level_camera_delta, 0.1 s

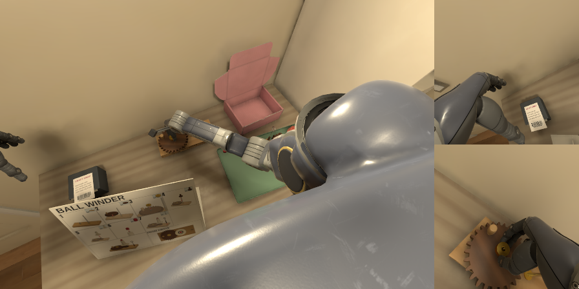R -215 730 432, -7 99 -13, -49 7 87, 22, tips 13 28 124, 24 65 126, 6 64 125, -9 40 63, -21 39 57. L -500 405 175, 0 100 0, 55 0 -84, 96, tips 15 12 123, 21 -106 124, 4 -106 125, -13 -107 122, -28 -104 102. Base. Head -33 62. Camera 795, 0 88 47, 100 0 0

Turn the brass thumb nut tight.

R500500500500549500485t504518495i498491497m500492497r499500497l500500498 L499500499500500500500 B500500500
